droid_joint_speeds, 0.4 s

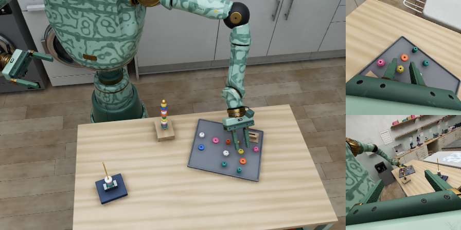R joints 23 55 -39 120 146 -49 124, 344 -83 317, 2 100 -7, 99 -3 -14, 110. L joints 34 88 -94 85 -32 -27 -20, 316 668 60, 63 35 -69, 49 -87 1, 34. Torso joints 474. Base. Camera 1075 565 1204, -59 -14 -80, -23 97 0

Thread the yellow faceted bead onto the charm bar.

[0.00, 0.00, 0.00, 0.00, 0.00, 0.00, 0.00, 0.00, -0.05, -0.07, -0.01, -0.10, -0.20, -0.03, 0.23, 0.69, 0.000, 0.000, 0.000, 0.000]
